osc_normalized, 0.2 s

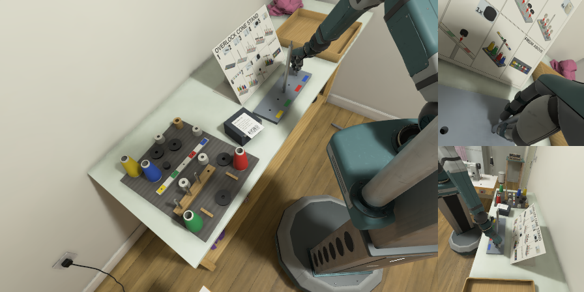R 675 131 859, 1 -7 -100, 96 28 -1, 4, tips 16 36 124, 21 55 125, 4 55 125. Base. Camera -231 465 1636, 55 7 -83, -5 -99 -11

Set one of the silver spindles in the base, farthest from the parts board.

[-0.004, -0.003, -0.011, 0.009, -0.005, -0.014, 1.00, 0.000, 0.000, 0.000, 0.000, 0.000, 0.000, 0.000, 0.000, 0.000, 0.000, 0.000, 0.000]
